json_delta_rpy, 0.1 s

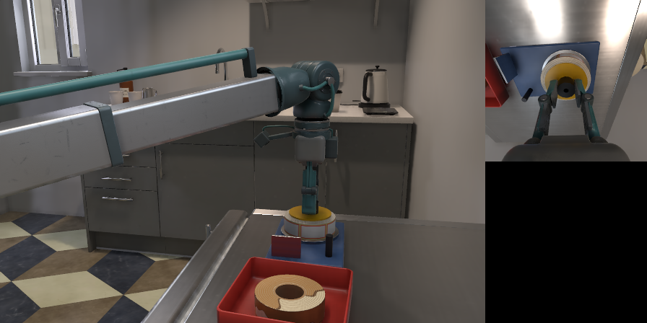R 696 698 80, 0 0 -100, 1 100 0, 29. Camera 759 -88 346, -23 94 -23, 97 24 -1

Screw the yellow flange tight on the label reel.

{"arm": {"rotation": {"roll": 0.0, "pitch": 0.0, "yaw": -12.0}, "grip": 0.02}}
